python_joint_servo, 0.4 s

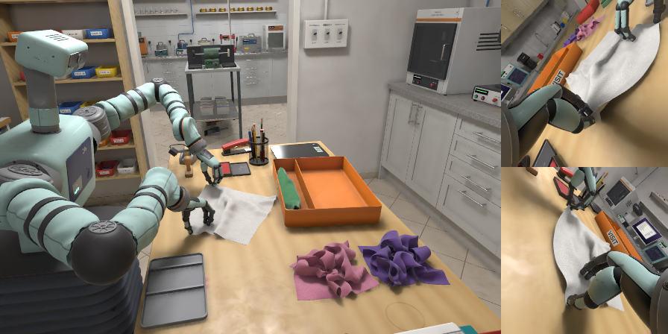R joints 79 66 -73 137 -152 71 -137, 418 -89 925, 5 4 -100, 80 60 6, 41, tips 12 11 105, 18 66 105, 3 65 105. L joints 98 73 -91 128 74 -55 74, 464 131 943, 1 -1 -100, -84 54 -1, 0, tips 13 -33 103, 17 -45 104, 3 -45 104. Torso joints 214. Base. Camera 476 -868 1448, 11 90 -41, 99 -13 -3
right.servo_j([1.380, 1.158, -1.282, 2.383, -2.651, 1.231, -2.397])
right.gripper.move(0.041)
right.move_thumb(0.012, 0.011, 0.105)
right.move_index(0.018, 0.066, 0.105)
right.move_middle(0.003, 0.065, 0.105)
left.servo_j([1.705, 1.278, -1.594, 2.241, 1.287, -0.964, 1.288])
left.gripper.move(0.000)
left.move_thumb(0.013, -0.033, 0.103)
left.move_index(0.017, -0.045, 0.104)
left.move_middle(0.003, -0.045, 0.104)
torso.move(0.214)
base.move(0.000, 0.000, 0.000)

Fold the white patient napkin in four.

right.servo_j([1.399, 1.142, -1.297, 2.356, -2.605, 1.246, -2.428])
right.gripper.move(0.045)
right.move_thumb(0.014, 0.008, 0.105)
left.servo_j([1.706, 1.277, -1.593, 2.241, 1.288, -0.965, 1.288])
left.move_thumb(0.014, -0.040, 0.101)
left.move_index(0.017, -0.040, 0.102)
left.move_middle(0.003, -0.044, 0.104)
